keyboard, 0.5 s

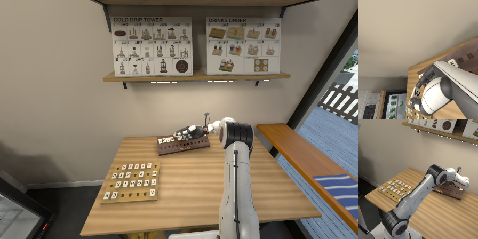R -14 593 680, -92 2 -40, -31 57 76, 18, tips 21 39 176, 22 94 177, 9 64 89, -15 61 79, -31 60 72. Base. Camera 805, 0 57 82, 100 0 0

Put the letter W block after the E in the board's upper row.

> d39 r1 w34 i39 e9 l12 x15
